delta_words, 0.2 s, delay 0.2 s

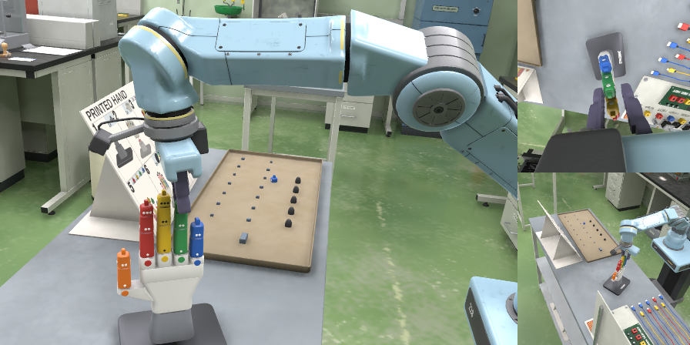R -88 289 635, 12 99 4, 31 1 -95, 23. Base. Camera 1430, 2 37 93, 100 -7 0

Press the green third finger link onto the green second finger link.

R left 2 up 4 away 2 tipaway 0 B500500500
